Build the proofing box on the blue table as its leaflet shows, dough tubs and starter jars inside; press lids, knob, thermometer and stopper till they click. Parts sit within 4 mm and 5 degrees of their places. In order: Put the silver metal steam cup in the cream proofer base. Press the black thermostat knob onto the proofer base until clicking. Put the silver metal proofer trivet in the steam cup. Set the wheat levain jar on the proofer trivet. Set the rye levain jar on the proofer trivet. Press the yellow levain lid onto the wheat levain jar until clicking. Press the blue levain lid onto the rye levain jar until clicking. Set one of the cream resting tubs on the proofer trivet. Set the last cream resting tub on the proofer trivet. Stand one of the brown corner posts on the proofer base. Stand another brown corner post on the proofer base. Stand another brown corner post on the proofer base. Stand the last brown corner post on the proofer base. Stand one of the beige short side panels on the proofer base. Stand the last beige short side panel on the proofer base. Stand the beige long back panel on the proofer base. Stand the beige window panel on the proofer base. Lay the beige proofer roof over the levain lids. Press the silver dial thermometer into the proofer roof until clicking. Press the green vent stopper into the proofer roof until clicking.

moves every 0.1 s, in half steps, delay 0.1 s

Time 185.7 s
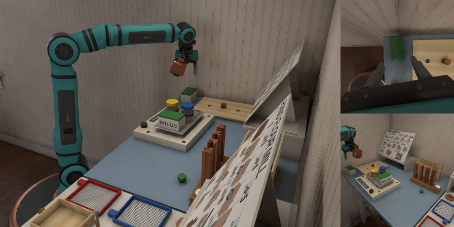C526 R516617605509595529596500473067

R509596543507520499500
R502572520506512497500
R498544504
hold
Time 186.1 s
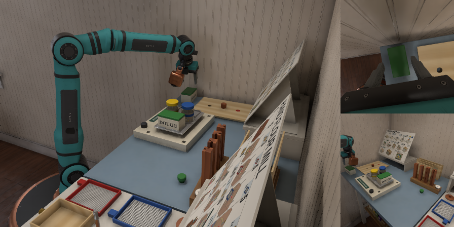C526 R518632613513594531592500462067

R499506499
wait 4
R497496497
hold
hold
hold
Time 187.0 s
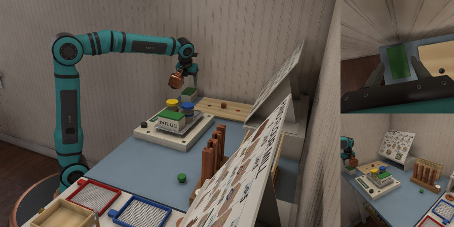C526 R518633613514594532592500461067

R499512499
R499528499
R499546499
R497554497
R497548497
